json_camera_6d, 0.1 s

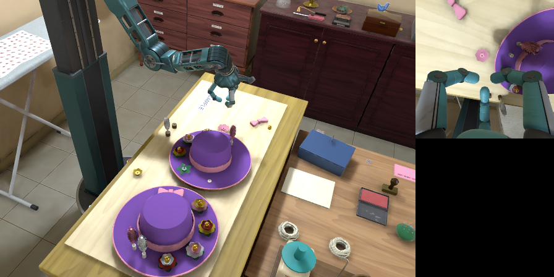R 68 -143 1407, -5 74 68, -64 50 -59, 24, tips 0 -20 137, 18 10 136, -17 10 136. Base. Camera 1001, 5 -73 -68
{"arm": {"position": [0.068, -0.143, 1.407], "rotation": [0.770, 0.459, -0.444, -0.637, 0.499, -0.588], "gripper": 0.024, "thumb": [0.000, -0.020, 0.137], "index": [0.018, 0.010, 0.136], "middle": [-0.017, 0.010, 0.136]}, "base": [0.000, 0.000, 0.000]}

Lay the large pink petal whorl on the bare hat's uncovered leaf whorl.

{"arm": {"position": [0.067, -0.121, 1.429], "rotation": [0.770, 0.459, -0.444, -0.637, 0.499, -0.588], "gripper": 0.024, "thumb": [0.000, -0.020, 0.136], "index": [0.017, 0.010, 0.136], "middle": [-0.017, 0.010, 0.136]}, "base": [0.000, 0.000, 0.000]}
